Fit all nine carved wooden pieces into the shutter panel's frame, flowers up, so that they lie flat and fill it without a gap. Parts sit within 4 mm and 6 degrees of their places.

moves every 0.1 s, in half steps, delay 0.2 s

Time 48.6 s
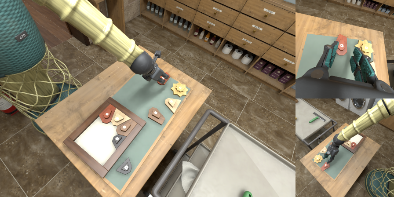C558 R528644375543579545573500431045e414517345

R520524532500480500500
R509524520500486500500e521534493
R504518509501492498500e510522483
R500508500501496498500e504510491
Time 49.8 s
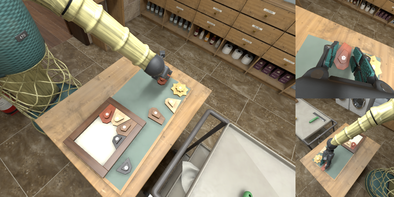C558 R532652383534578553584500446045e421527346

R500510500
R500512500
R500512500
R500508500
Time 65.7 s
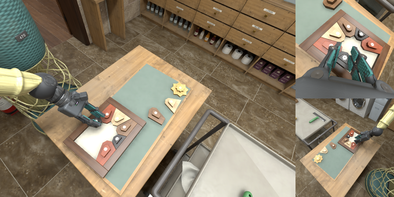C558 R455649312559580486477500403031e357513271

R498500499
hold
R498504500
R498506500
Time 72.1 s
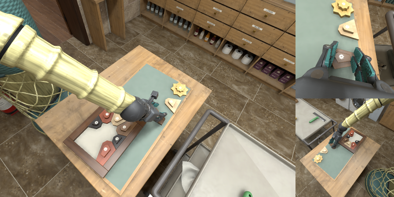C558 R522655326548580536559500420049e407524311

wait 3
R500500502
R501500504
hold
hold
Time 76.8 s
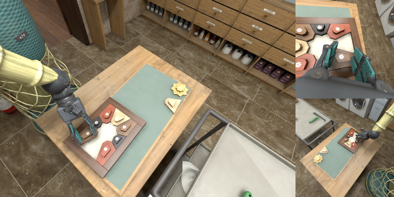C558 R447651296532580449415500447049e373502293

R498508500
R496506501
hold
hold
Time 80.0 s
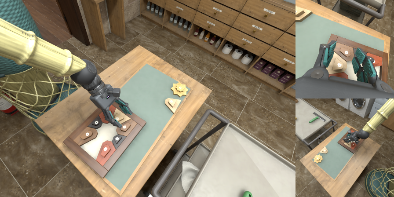C558 R487643315553579470452499412059e386505303

R589500542500462498500
R589500543501462498500
R587500542501464498500
R567500530502472500500e537512548
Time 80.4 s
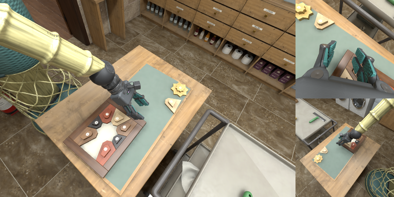C558 R507643324560579486479499402059e395508312

R550498525500478500500e527512532
R543498522500482498500e521518511
R545498522500484498500
R556500525501482498500
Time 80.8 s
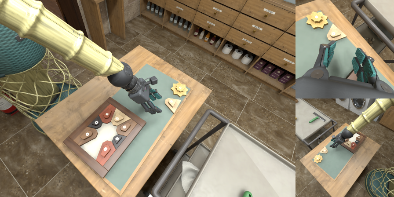C558 R520643331561579499499500400059e402511321

R570504532502476500500
R574510533502474500500
R567518527501478498500
R549524523500484498500
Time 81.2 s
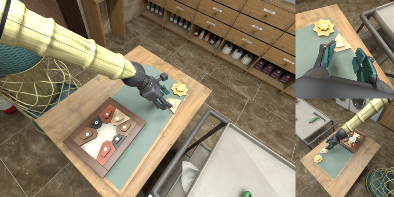C558 R536645338560579510516501401059e406531300

R527526516500490498500
R512522507501494498500
R503512503501496498500
hold
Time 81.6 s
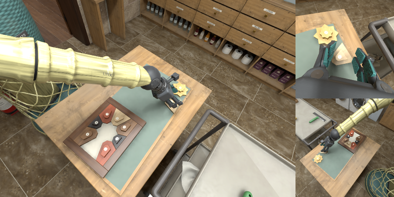C558 R542649341560579515524500403059e410544296

R501498504
R501498504
hold
hold
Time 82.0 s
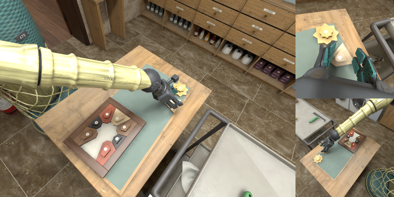C558 R543650342560578516525501403059e410544296

R498502500
R498508500
R500510500
R500510502
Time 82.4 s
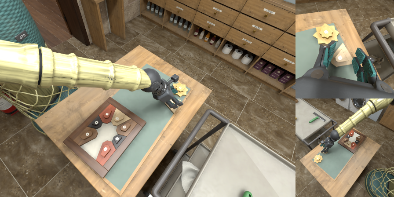C558 R543651342560578516525501403059e410544296

R500510502
R500512500
R500512498
R500512498
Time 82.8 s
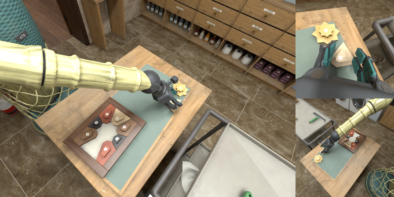C558 R543654342560578516525501403059e411545297

R500510498
hold
R500500502
R499498502500500500460
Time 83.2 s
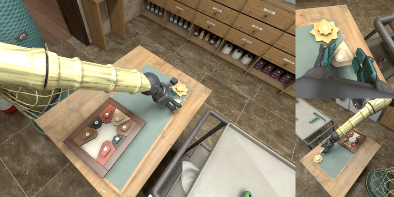C558 R543656342560578516525501403059e411546297

R499500502500500500460
R500500500500500500460
R500500500500500500490
R500500500500500500490
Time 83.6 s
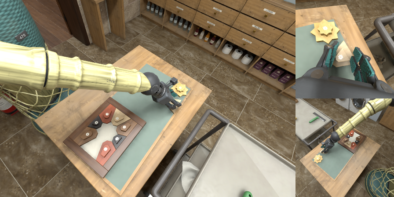C558 R543655342560578516525501403045e412546297

R500500502500500500490
hold
hold
R500500500
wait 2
R500484500
R497464497500502500500
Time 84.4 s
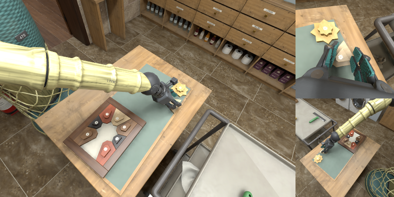C558 R543655342560578516525501403045e412546297

R485444489500512500500
R469436483500520500500e474408537
R448448472500528500500e471384565
R430468458498534500500e471374598
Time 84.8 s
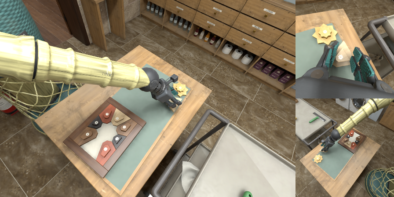C558 R540645339562578512517501402045e408534301

R433486455498532500500e482390618
R443494461499530502500e489424604
R446500464499530502500e486454557
R438504460499532502500
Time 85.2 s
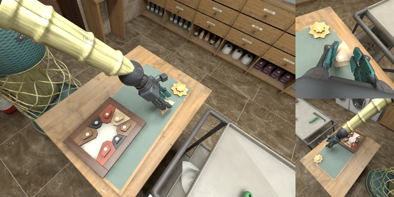C558 R526640331563578497495501400045e403511323

R433502457500536500500
R434500461500536500500e475480484
R439500464500536502500e481476507
R440500468499536502500
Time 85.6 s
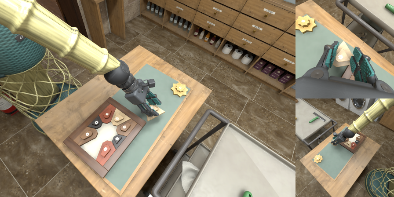C558 R511640321560578480466501406045e397506319

R437502464499536502500
R436502460500536500500
R439502462500536500500e486486501
R439502462499538502500e486486503
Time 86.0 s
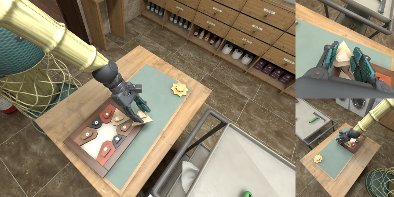C558 R499640313553578466445501416045e392501320

R437502464499538502500
R437502462500536502500
R434500461500536502500
R432500459499538502500e488488501
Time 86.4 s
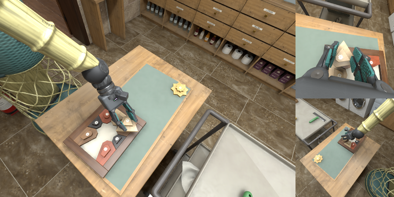C558 R485640305542578453424501434045e389498321

R432500459499538502500
R430502460500536502500
R428504458500534502500e486492493
R427510457499534502500e489496488
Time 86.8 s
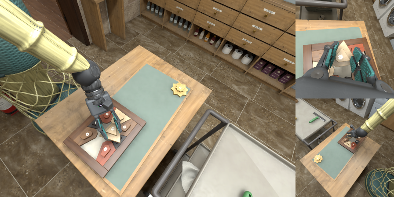C558 R470640296527578444409501458045e386495320

R434518459500530500500e495502487
R451526469500524500500e506510490
R466530482499518502500e515516492
R483528492499510502500e517516496
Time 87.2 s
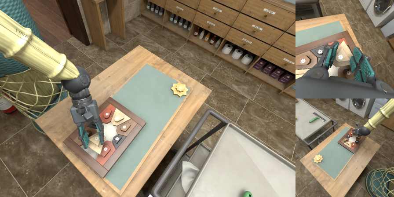C558 R456644287515578439402501478045e384495318

R493520498e515510500
hold
hold
hold
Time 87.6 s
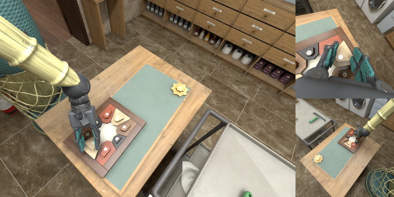C558 R454648286511578438402500483045e387498317

hold
R502502501
R504504501
R502508501502502500500
R500510502
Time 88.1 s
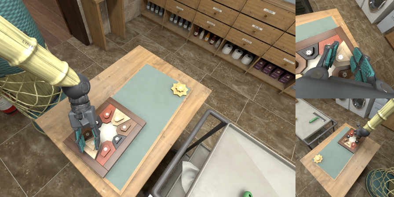C558 R454649286511578438402500483045e388498317

R500510502500500500500
R500510502
R500510500
R500510498
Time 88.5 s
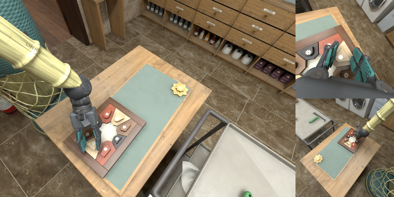C558 R454651286511578439401500483045e389500317

hold
R500502500
hold
hold
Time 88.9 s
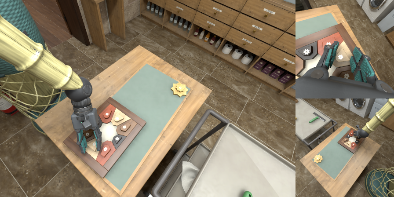C558 R454653286511578439401500483045e390501317

R500500500500500500510
hold
hold
hold
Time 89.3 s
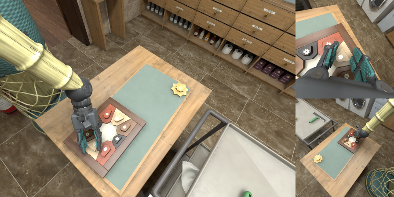C558 R454653286511578439401500483055e390501317

hold
R498498500
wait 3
R500484502500498500509
R505466505500496500500
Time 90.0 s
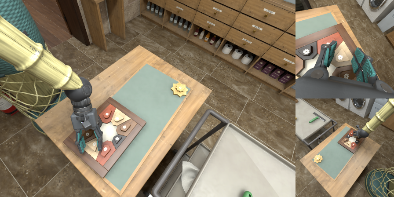C558 R454652286511578439401500483055e390501317

R526458522500490500500e481480507
R549460537500484500500e491486513
R568474549500480500500e507496521
R579486559500476500500e521508526
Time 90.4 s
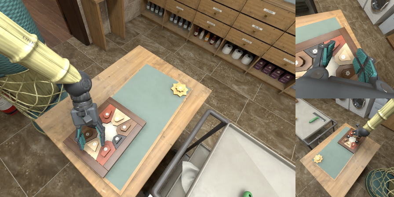C558 R460645290515578440403500476064e387497319

R585494565500472500500e527514526
R585498565500470498500e529516526
R584500563500468498500e530518521
R585500565500466498500e527518518
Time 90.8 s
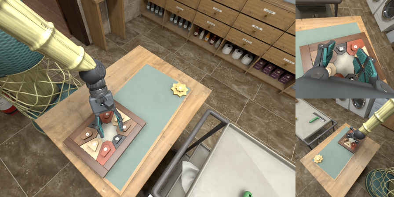C558 R478643304527578444410500457064e392499325

R587498567500466498500e527520518
R587498567500464498500e526522514
R585500565500464498500e526522512
R585500565501464498500e527524510
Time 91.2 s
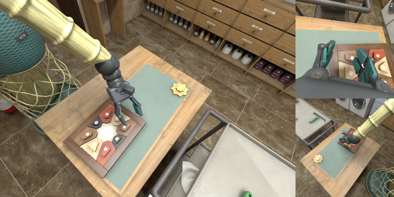C558 R496643318540578452423500436064e399504329

R585500565502462500500e526526506
R585498565502462500500e526528506
R585498565501464498500e528532505
R583498566500464498500e530536503
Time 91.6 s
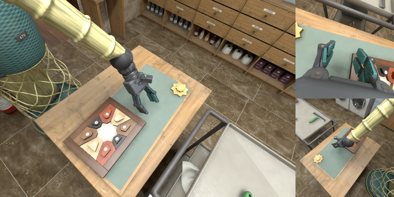C558 R515643332551578465443500418064e405510331

R583500566500464498500e531540500
R584500563501466498500e532544498
R584500563501468498500e534550496
R584500563501470498500e535558491
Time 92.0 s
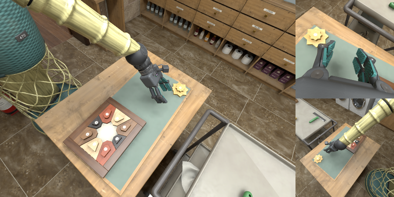C558 R533643347559578479466500406064e412518331

R580504562501472498500e537564491
R574510558501476498500e538568495
R561520546501480498500e535564499
R543530532500486498500e527556501
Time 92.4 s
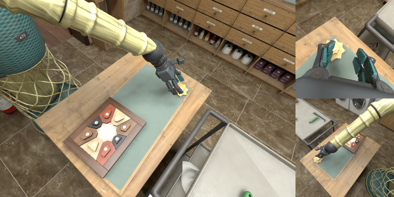C558 R551644360562578492486501401064e420532330

R525530518500490498500
R511524512501492498500
R503512503
hold
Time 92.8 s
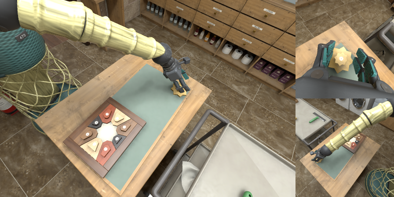C558 R557650365563578497494501400064e424542330

hold
hold
R500502502
R500506502
R498510500
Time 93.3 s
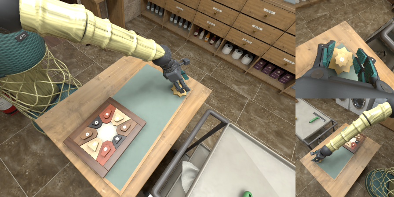C558 R557651365563577497495501400064e425542330

R498510499
R500510500
R500510500
R500510500
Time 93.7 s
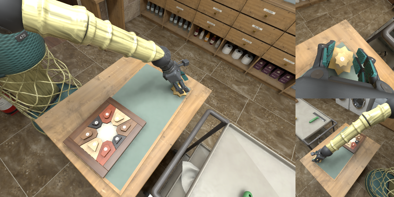C558 R557653365563577498495501400064e425543330

R500508500
R500506500
R500504500
R500500502
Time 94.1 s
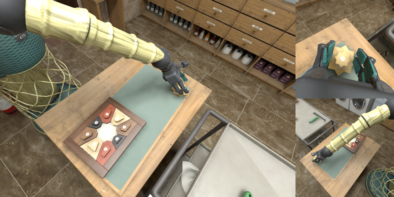C558 R557655365563577497495501400064e426544331

hold
R500498500500500500460
R500500500500500500460
R500500500500500500460
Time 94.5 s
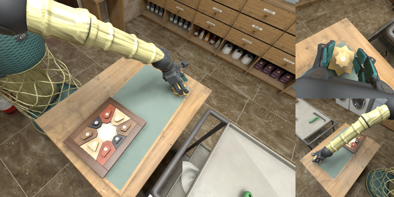C558 R557655366563577497495501400062e426544331

R499500502500500500490
R498500500500500500490
R500500500500500500490
hold
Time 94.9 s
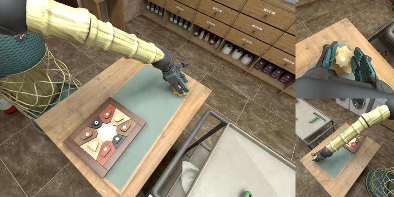C558 R557655366563577497495501400049e426544331

hold
hold
hold
R500500498
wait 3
R500484500
R498464499
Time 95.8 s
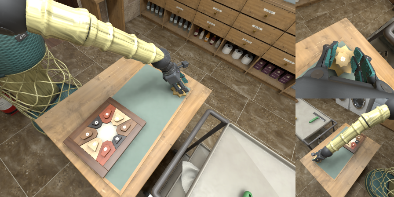C558 R557655365563577497495501400048e426544331

R485444491
R469436483500502500500e469448477
R448446466500504500500e458434471
R428466450e451428469
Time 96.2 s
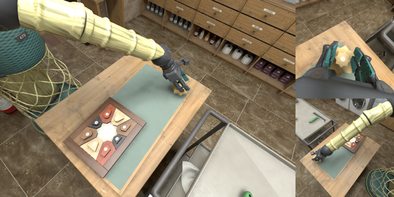C558 R555647364564577497494501400048e421536328

R417484442500504500500e449432471
R414496439e450438473
R414502439499506502500e452446473
R414502439499506502500e451454463
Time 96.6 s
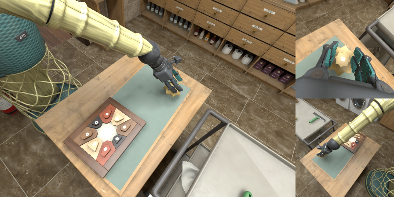C558 R537640351564577495492501400048e410521323

R414502437500506502500e448464449
R412500436500506502500e445472438
R412502438500506502500e443480430
R415502441500506502500e441486428
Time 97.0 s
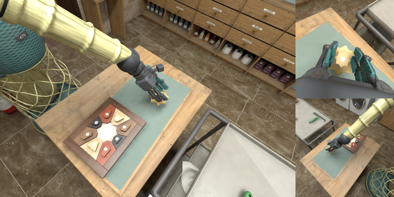C558 R518640338563577492487501401048e399512312

R415502441e439490429
R414502439498504500500
R414502439498506500500
R414502439500506502500
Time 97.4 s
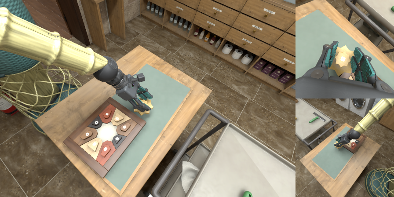C558 R502640326563577490484501401048e385510295

R414500437500506502500
R416502437e421504433
R424508445500504500500e429512438
R432518451500504500500e441516445
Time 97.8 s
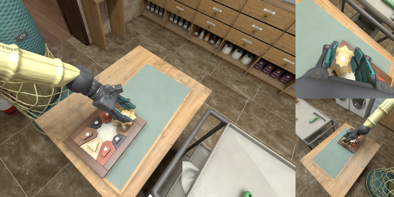C558 R483640313562577488480500402048e368510280

R450526465e462522456
R467532475499502502500e479530464
R482530486e494526477
R495520495500502500500e503518487
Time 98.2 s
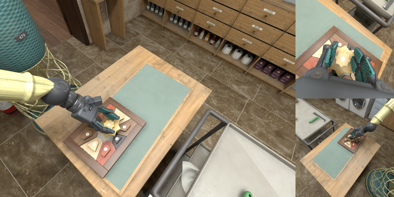C558 R470644303562577487478500402048e359515270

R500508502e505508495
Re502502500
hold
hold
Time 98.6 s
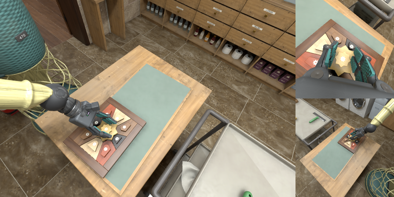C558 R468648302562577486477500403048e359517268

hold
R500500502500498500500
R498500500
hold
